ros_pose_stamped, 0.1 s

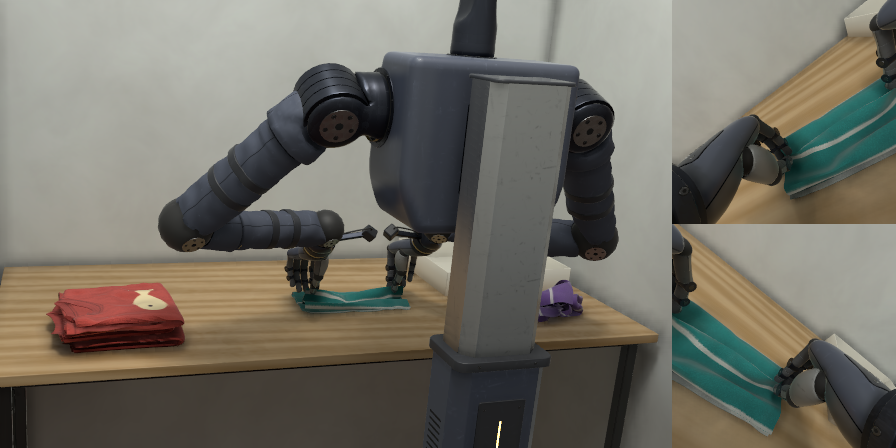R 460 -84 42, 17 6 -98, 98 6 18, 0, tips 14 37 125, 20 51 126, 4 51 126, -12 47 121, -27 49 109. L 450 111 42, 17 -5 -98, -98 0 -17, 0, tips 16 -43 122, 20 -57 124, 4 -56 124, -13 -53 121, -27 -55 109. Base. Camera -1134 630 610, 91 -32 -24, -32 -95 7
right_pose: {position: {x: 0.4595, y: -0.0835, z: 0.0424}, orientation: {x: 0.680, y: 0.728, z: 0.082, w: 0.042}}
right_gripper: {position: 0.0000}
right_thumb: {thumb_x: 0.0145, thumb_y: 0.0366, thumb_z: 0.1252}
right_index: {index_x: 0.0203, index_y: 0.0510, index_z: 0.1258}
right_middle: {middle_x: 0.0037, middle_y: 0.0513, middle_z: 0.1258}
right_ring: {ring_x: -0.0122, ring_y: 0.0471, ring_z: 0.1211}
right_little: {little_x: -0.0271, little_y: 0.0489, little_z: 0.1090}
left_pose: {position: {x: 0.4497, y: 0.1107, z: 0.0421}, orientation: {x: -0.701, y: 0.707, z: -0.080, w: 0.044}}
left_gripper: {position: 0.0000}
left_thumb: {thumb_x: 0.0157, thumb_y: -0.0427, thumb_z: 0.1217}
left_index: {index_x: 0.0204, index_y: -0.0573, index_z: 0.1244}
left_middle: {middle_x: 0.0042, middle_y: -0.0557, middle_z: 0.1240}
left_ring: {ring_x: -0.0125, ring_y: -0.0528, ring_z: 0.1214}
left_little: {little_x: -0.0274, little_y: -0.0547, little_z: 0.1090}
base: {forward: 0.0000, left: 0.0000, turn_left: 0.000}

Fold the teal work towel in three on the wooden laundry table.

right_pose: {position: {x: 0.4579, y: -0.0833, z: 0.0424}, orientation: {x: 0.679, y: 0.727, z: 0.091, w: 0.046}}
right_thumb: {thumb_x: 0.0168, thumb_y: 0.0542, thumb_z: 0.1193}
right_index: {index_x: 0.0203, index_y: 0.0430, index_z: 0.1229}
right_middle: {middle_x: 0.0041, middle_y: 0.0481, middle_z: 0.1240}
right_ring: {ring_x: -0.0122, ring_y: 0.0475, ring_z: 0.1211}
right_little: {little_x: -0.0275, little_y: 0.0498, little_z: 0.1090}
left_pose: {position: {x: 0.4482, y: 0.1108, z: 0.0420}, orientation: {x: -0.700, y: 0.707, z: -0.089, w: 0.053}}
left_thumb: {thumb_x: 0.0162, thumb_y: -0.0474, thumb_z: 0.1199}
left_index: {index_x: 0.0202, index_y: -0.0522, index_z: 0.1226}
left_middle: {middle_x: 0.0042, middle_y: -0.0543, middle_z: 0.1234}
left_ring: {ring_x: -0.0125, ring_y: -0.0527, ring_z: 0.1214}
left_little: {little_x: -0.0273, little_y: -0.0554, little_z: 0.1090}
base: {forward: -0.0001, left: 0.0000, turn_left: 0.000}
